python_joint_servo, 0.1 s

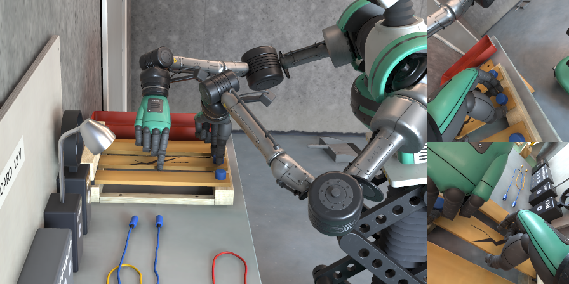R joints 76 6 -52 62 -101 81 130, 575 70 853, 0 0 -100, -6 100 0, 36, tips 15 12 124, 15 82 126, 6 44 74, -10 40 66, -22 39 60. L joints 52 37 -37 113 79 -86 -32, 445 64 865, 0 0 -100, -6 100 0, 27, tips 15 -26 125, 24 -69 125, 6 -68 125, -10 -40 66, -22 -39 60. Torso joints 184. Base. Camera 474 1411 1464, -1 -92 -39, -100 -1 5
right.servo_j([1.325, 0.109, -0.912, 1.078, -1.770, 1.413, 2.260])
right.gripper.move(0.036)
right.move_thumb(0.015, 0.012, 0.124)
right.move_index(0.015, 0.082, 0.126)
right.move_middle(0.006, 0.044, 0.074)
right.move_ring(-0.010, 0.040, 0.066)
right.move_little(-0.022, 0.039, 0.060)
left.servo_j([0.900, 0.644, -0.649, 1.978, 1.382, -1.503, -0.555])
left.gripper.move(0.027)
left.move_thumb(0.015, -0.026, 0.125)
left.move_index(0.024, -0.069, 0.125)
left.move_middle(0.006, -0.068, 0.125)
left.move_ring(-0.010, -0.040, 0.066)
left.move_little(-0.022, -0.039, 0.060)
torso.move(0.184)
base.move(0.000, 0.000, 0.000)

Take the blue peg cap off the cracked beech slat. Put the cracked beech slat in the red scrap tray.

right.servo_j([1.319, 0.109, -0.915, 1.075, -1.772, 1.406, 2.254])
right.gripper.move(0.031)
right.move_thumb(0.015, 0.015, 0.124)
right.move_index(0.015, 0.078, 0.126)
right.move_little(-0.021, 0.038, 0.059)
left.servo_j([0.893, 0.646, -0.652, 1.976, 1.377, -1.496, -0.561])
left.gripper.move(0.019)
left.move_thumb(0.015, -0.031, 0.125)
left.move_index(0.024, -0.065, 0.125)
left.move_middle(0.006, -0.063, 0.125)
left.move_ring(-0.010, -0.041, 0.066)
left.move_little(-0.021, -0.039, 0.060)
